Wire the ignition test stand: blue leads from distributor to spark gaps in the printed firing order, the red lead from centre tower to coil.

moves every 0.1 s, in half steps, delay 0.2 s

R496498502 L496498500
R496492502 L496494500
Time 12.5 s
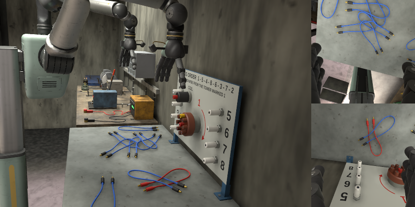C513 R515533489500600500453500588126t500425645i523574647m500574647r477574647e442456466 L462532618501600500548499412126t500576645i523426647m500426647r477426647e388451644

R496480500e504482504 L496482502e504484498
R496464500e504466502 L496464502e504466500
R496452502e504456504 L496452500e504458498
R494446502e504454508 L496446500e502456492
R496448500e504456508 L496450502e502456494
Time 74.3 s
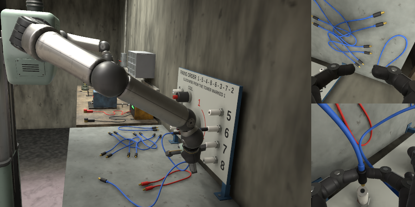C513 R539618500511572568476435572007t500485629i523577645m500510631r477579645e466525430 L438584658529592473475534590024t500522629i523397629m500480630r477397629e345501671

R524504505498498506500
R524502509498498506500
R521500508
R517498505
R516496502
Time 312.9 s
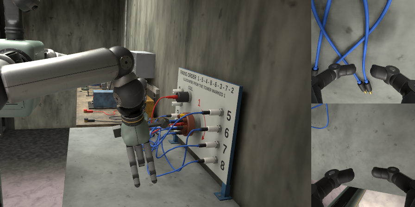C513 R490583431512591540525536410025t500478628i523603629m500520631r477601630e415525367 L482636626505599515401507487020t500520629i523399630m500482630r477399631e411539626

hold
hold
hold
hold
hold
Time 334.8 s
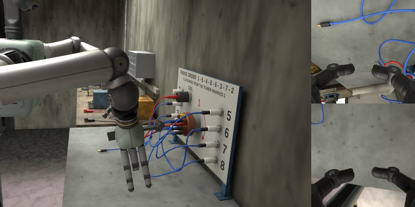C513 R487584427511592538525534410025t500478628i523603629m500520631r477601630e413525367 L458600592516589458599483502024t500522629i523398629m500480630r477398630e378511644

L454546477525560499500
L456548479524560503500
L460548481521560506500e561510473
L464550482517560507500e562516470
L467552485516560509500e569512461
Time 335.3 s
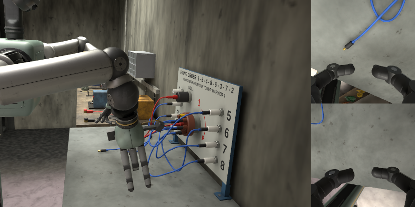C513 R487584427511592538525534410025t500478628i523603629m500520631r477601630e413525367 L446612587499597478583488445024t500522629i523398629m500480630r477398630e390510639

L474554489513558512500
L482554491511554513500
L489550495507538510500
L494542498503522505500
L496524501e513522489
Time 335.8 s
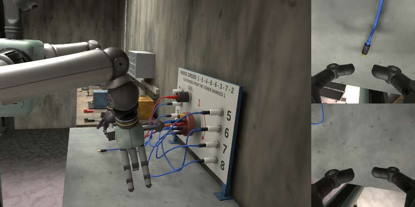C513 R487584427511592538525534410025t500478628i523603629m500520631r477601630e413525367 L438627583482598497540505409024t500522629i523398629m500480630r477398630e409514628

L495508503500502500500e502512501
Le499504502
L498498499
L499500498
L497516497498500506500
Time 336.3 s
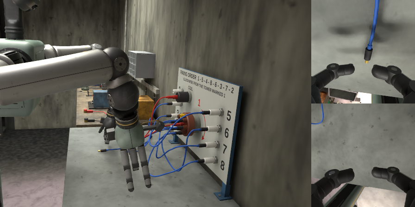C513 R487584427511592538525534410025t500478628i523603629m500520631r477601630e413525367 L438633583479598501530507405024t500522629i523398629m500480630r477398630e412519626

L495532495497502510500
L496540493497504512500
L493540494497502510500
L495534496498502506500
L496526499499500504500
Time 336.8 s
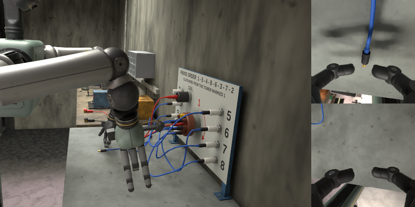C513 R487584427511592538525534410025t500478628i523603629m500520631r477601630e413525367 L437639581473596500529508405024t500522629i523398629m500480630r477398630e416523622

L496524499
L498520501e503522497
L498510501e500516500
hold
hold
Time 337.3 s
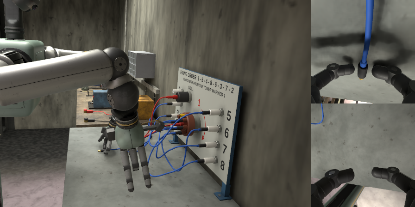C513 R487584427511592538525534410025t500478628i523603629m500520631r477601630e413525367 L437647581469595499528508404024t500522629i523398629m500480630r477398630e419529620

Lt500500501
Lt500499501m500501500r500499499
Lt500496501m500505501
Lm500505500
Lt500496500m500505500
Lt500497500m500505500
Lt500497500m500505500
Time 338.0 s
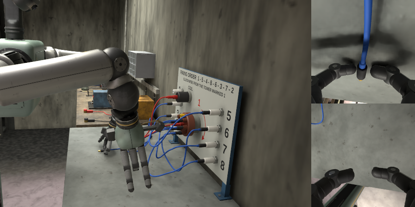C513 R487584427511592538525534410025t500478628i523603629m500520631r477601630e413525367 L437647580469595499528508404020t500520629i523398629m500482631r477399631e418530620

Lt500497500m500505500
Lt500499499m500505497
Lt500492495i500503503m500516489r500501501
Lt500485490i500505504m500525480r500504504
Lt500487492i500506505m500521485r500508506
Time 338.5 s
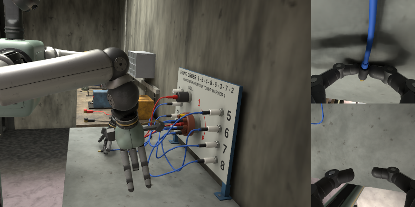C513 R487584427511592538525534410025t500478628i523603629m500520631r477601630e413525367 L437647581469595499528508404011t500517629i523398629m500488631r477399631e418530620

Lt500489495i500506505m500516491r500507506
Lt500491496i500506505m500514493r500506505
Lt500489495i500506505m500517491r500507504
Lt500488493i500506505m500520487r500505503
L498496501t500485491i500507505m500524483
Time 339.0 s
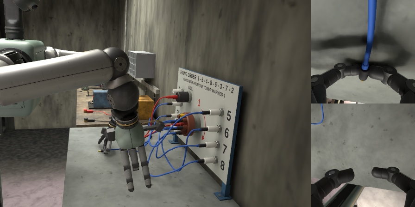C513 R487584427511592538525534410025t500478628i523603629m500520631r477601630e413525367 L437647581469595499528508404008t500515628i523403634m500489630r477407637e418530620

L498470499t500484490m500526480
L500440500t500483489i500506504m500527479
L505412504503488497500t500486492i500506504m500523484r500496497
L509396505506472493500t500489494i500507504m500518488r500497498
L513388506509460490500t500492496i500507504m500514492
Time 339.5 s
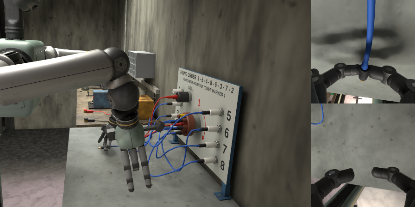C513 R487584427511592538525534410025t500478628i523603629m500520631r477601630e413525367 L437641581470595499528508404007t500515627i523410639m500489630r477416643e417526621

L514388508511452491500t500490494i500504502m500517489r500496497e464440523
L516386511510444488500t500488493i500503501m500520486r500495497e460424516
L516392509510440488500t500486492m500523484e459424512
L516396509508436488500t500485490i500502501m500525481e459428505
L516404509505436489500t500483489i500503501m500527479r500496497e459442507
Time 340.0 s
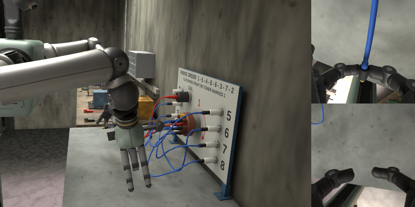C513 R487584427511592538525534410025t500478628i523603629m500520631r477601630e413525367 L441611582480598497564511424008t500515628i523418644m500489630r477417644e407508629

L517412507503438488500e463458506
L518420503503436488500e467454499
L521428491501436490500i500501500e476460496
L522436479499436489500e487474494
L526444466497436489500e498482491
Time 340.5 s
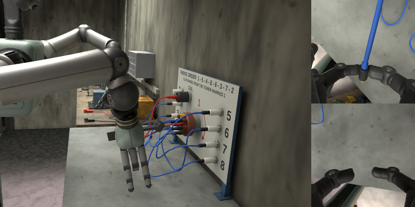C513 R487584427511592538525534410025t500478628i523603629m500520631r477601630e413525367 L446587583493600494595505469007t500515627i523422645m500489630r477416643e395492631

L531450455494438490500
L536456444493436490500
L539462434490436491500
L541470428488436490500
L542478431486436490500e539492465
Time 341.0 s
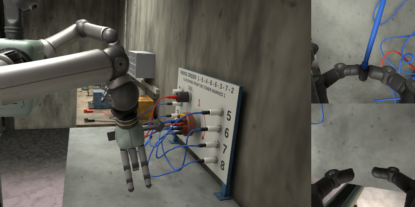C513 R487584427511592538525534410025t500478628i523603629m500520631r477601630e413525367 L455571574508599491596495529007t500515627i523423645m500489630r477416643e395487628

L546488440484436491500e536498468
L549496451484438491500
L558508464482438491500
L565516476479438492500
L574530489475438493500
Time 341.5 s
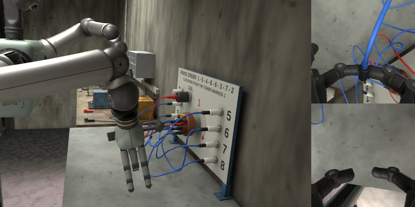C513 R487584427511592538525534410025t500478628i523603629m500520631r477601630e413525367 L470565555524596488557496582007t500515627i523423645m500489630r477416643e405486619

L581540500475440493500
L589548510475444493500e533548493
L593554517475446493500
L592556521475450493500
L588554520477458494500
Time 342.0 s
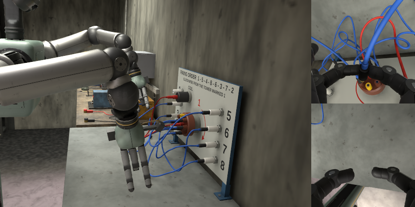C513 R487584427511592538525534410025t500478628i523603629m500520631r477601630e413525367 L492574552537592485503515599007t500515627i523423645m500489630r477416643e415496616

L572544518487474494500
L550530514495490496500t500482489m500528478
L525516507
L505502504t500483490m500527480r500495497
Lt500487492i500503501m500523485r500496498
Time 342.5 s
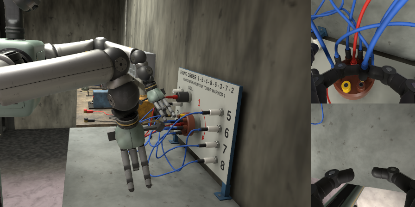C513 R487584427511592538525534410025t500478628i523603629m500520631r477601630e413525367 L514587556545588484473531591007t500515628i523423645m500489630r477416643e423509612

Lt500490495i500505502m500518490r500498499
Lt500492496i500503501m500515491r500499499
Li500499500r500499499
L498500501
L498500501
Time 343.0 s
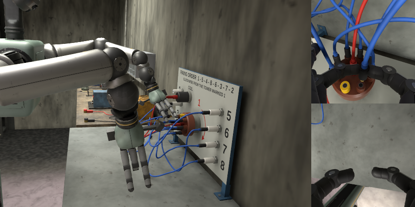C513 R487584427511592538525534410025t500478628i523603629m500520631r477601630e413525367 L515588557546587483474531591008t500515628i523426646m500489631r477414642e423510612

hold
L497498503
hold
Li500499500r500494496
L503498503
L517498505499498502500
L524498504499498504500
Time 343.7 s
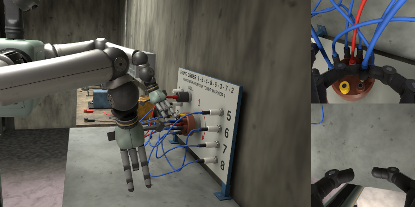C513 R487584427511592538525534410025t500478628i523603629m500520631r477601630e413525367 L515588557546587483474531591008t500515628i523423646m500489631r477417644e423510612

L524498504499500504500
L519496507
L515496506
L512498508
L515498506
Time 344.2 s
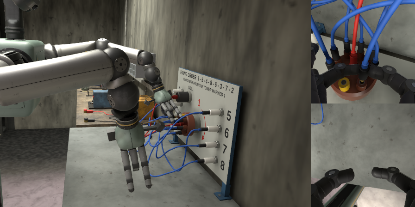C513 R487584427511592538525534410025t500478628i523603629m500520631r477601630e413525367 L522588558544588483473531591008t500515628i523423645m500489631r477416643e426511607

L513498506
Lt500489494m500518489
Lt500487493m500521486
Lt500485492m500523484
Lt500484490m500526481
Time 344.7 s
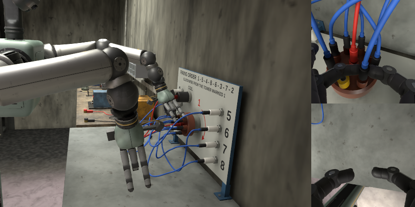C513 R486584427511592538525534410025t500478628i523603629m500520631r477601630e413525367 L525588559544588483473531591008t500515628i523423645m500489630r477416643e428511605

L503498505t500481488m500529477
L507498506
L510498507
L514498508
L518498509
L516498509
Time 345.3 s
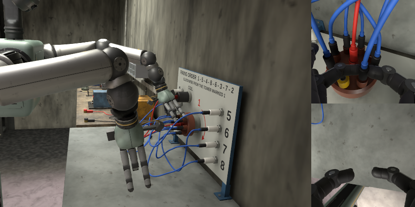C513 R486584427511592538525534410025t500478628i523603629m500520631r477601630e413525367 L525588559544588483473531591007t500514628i523423645m500489630r477416643e428511604

L514496508
hold
hold
L505498505t500486492m500523485r500497498
L497498503500500500500t500495498m500509496r500499499
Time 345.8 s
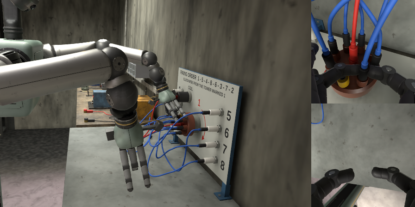C513 R486584427511592538525534410025t500478628i523603629m500520631r477601630e414525367 L526588559543589483473531591007t500514628i523423645m500489630r477416643e429512603

Lt500501500m500501500r500499500
L498500501m500501500
Lt500501500m500501500r500498499
Lm500500499
Lt500503500i500495498m500497500r500496498
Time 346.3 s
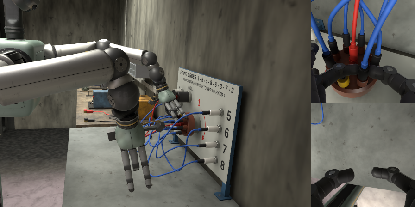C513 R487584427511592538525534410025t500478628i523603629m500520631r477601630e414525367 L526588559543588483473531591011t500516628i523423645m500488631r477416643e428512604

Lt500507500i500489494m500492499r500492495
L498498501t500509501i500486492m500491500r500494496
Lt500505501i500486492m500495500r500489492
Lt500501500i500487491r500493495
Lt500498500i500490492m500501500r500489491
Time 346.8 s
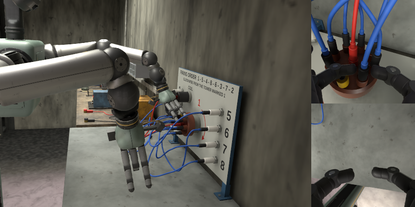C513 R487584427511592538525534410025t500478628i523603629m500520631r477601630e413525367 L526588559543589483473531591023t500522628i523413641m500481630r477411640e428512604

Li500493494
hold
L487488503
L472472505r500496496
L450454501504504501500i500499499
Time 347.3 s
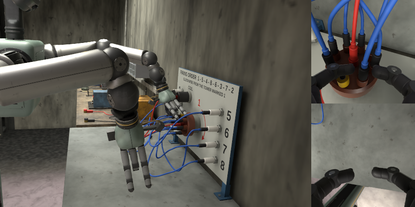C513 R487584427511592538525534410025t500478628i523603629m500520631r477601630e413525367 L526588559543589483473531591024t500522628i523399630m500480630r477401632e428511604

L425444494510510503500e473454524
L407446484515520504500r500497498e472446517
L396450477523528506500
L394460479529536508500
L388470485532542511500
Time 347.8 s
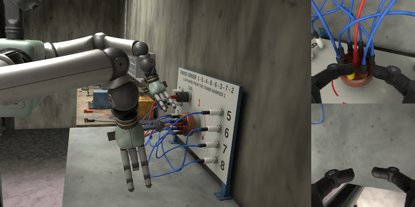C513 R487584427511592538525534410025t500478628i523603629m500520631r477601630e413525367 L510576557541590486480524595024t500522629i523398629m500480630r477400631e421502611

L387482498531546515500e476440489
L386496508531548517500e472436488
L385508518531548517500e468438487
L386522529528546518500e471452492
L393530535524542519500e476476504
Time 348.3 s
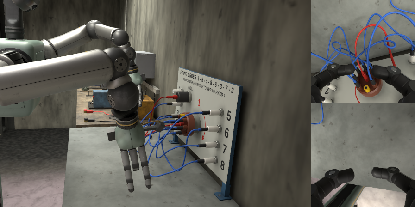C513 R487584427511592538525534410025t500478628i523603629m500520631r477601630e413525367 L481570555528596499519495598024t500522629i523398629m500480630r477398629e414486611

L401534537520536518500e482492514
L416532535515528514500
L434524527510520509500
L458516517507512506500
L479506507
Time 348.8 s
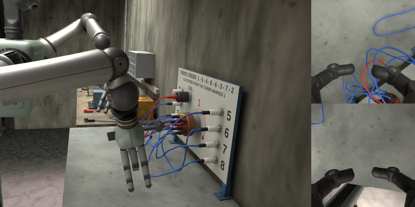C513 R487584427511592538525534410025t500478628i523603629m500520631r477601630e414525367 L455577562517598511552482583024t500522629i523398629m500480630r477398629e406480613

hold
hold
hold
B503496500
B510486500
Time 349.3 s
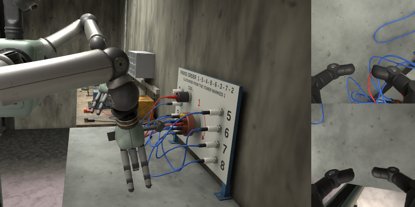C513 R487584427511592538525534410025t500478628i523603629m500520631r477601630e414525367 L448580565514598514559480578024t500522629i523398629m500480630r477398629e405480614

B519474500
B525465500
B526463500
B521470500
B512483500
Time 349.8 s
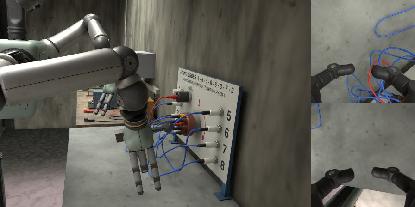C513 R495583420511592537526534409025t500478628i523603629m500520631r477601630e423525359 L456580558515598513559481579024t500522629i523398629m500480630r477398629e415480607

hold
hold
hold
hold
hold
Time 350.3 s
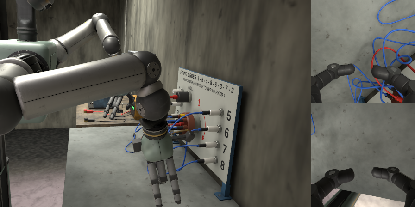C513 R504584413511592538525534410025t500478628i523603629m500520631r477601630e431525352 L465580551514598514559480578024t500522629i523398629m500480630r477398629e422480601

hold
hold
hold
hold
hold
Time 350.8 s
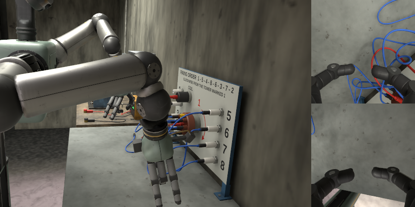C513 R505585412510592538525535410025t500478628i523603629m500520631r477601630e431525352 L466580550514598514559481578024t500522629i523398629m500480630r477398629e423480600

L474500495
L450504492
L434514515503506503500
L429526547505512505500
L458534578506516508500e465526551
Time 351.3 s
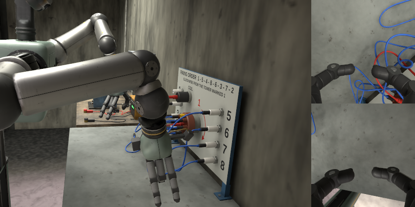C513 R504584413511592538525534410025t500478628i523603629m500520631r477601630e431525353 L460580550514598514559481578023t500522629i523398629m500480630r477398629e422480601

L493542600507520510500e465536551
L516544606509522511500e473540544
L524542606511522511500e477538537
L525538603511524511500e482534528
L525540603511526513500e487532523
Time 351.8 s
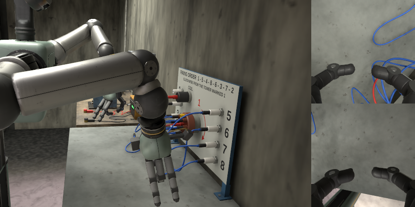C513 R504584413511592538525534410025t500478628i523603629m500520631r477601630e431525353 L452591571509598518573481566023t500522629i523398629m500480630r477398629e413488614

L525540604511526513500e493526519
L526540607511526513500
L526540607508526515500
L527542605508526515500
L529540604509524513500e513536506
